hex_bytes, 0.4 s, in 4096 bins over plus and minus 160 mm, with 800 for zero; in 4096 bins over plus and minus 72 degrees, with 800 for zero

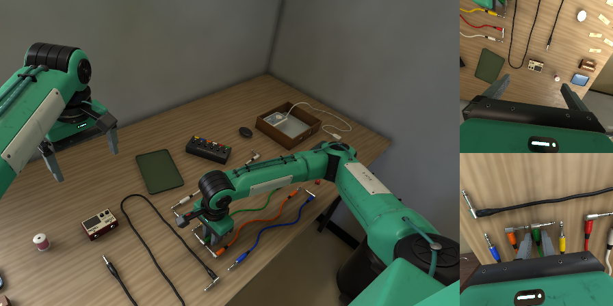R 30 723 438, 0 100 0, -70 1 72, 22. L -248 444 430, 0 100 0, -66 0 -75, 110. Camera 735, 8 67 74, 99 -12 0

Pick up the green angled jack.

8018008078057F5800FFF800800800800800800000
